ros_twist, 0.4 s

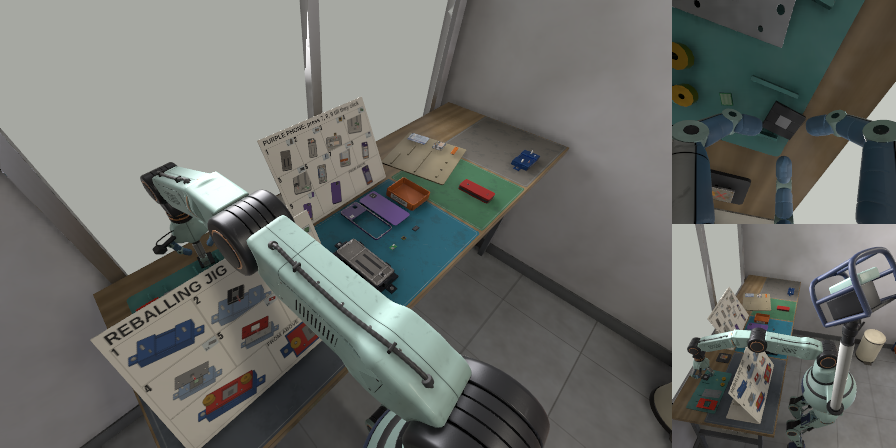R 678 62 41, 0 0 -100, 99 -17 0, 50, tips 0 -33 134, 29 16 134, -29 16 134. Base. Camera 31 155 720, 50 -47 -72, -69 -73 0

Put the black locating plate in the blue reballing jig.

twist: {linear: {x: 0.001, y: -0.002, z: -0.068}, angular: {x: 0.00, y: 0.00, z: 0.00}}
gripper: {position: 0.050}
thumb: {thumb_x: 0.000, thumb_y: 0.000, thumb_z: 0.000}
index: {index_x: 0.000, index_y: 0.000, index_z: 0.000}
middle: {middle_x: 0.000, middle_y: 0.000, middle_z: 0.000}
cmd_vel: {linear: {x: 0.000, y: 0.000}, angular: {z: 0.000}}
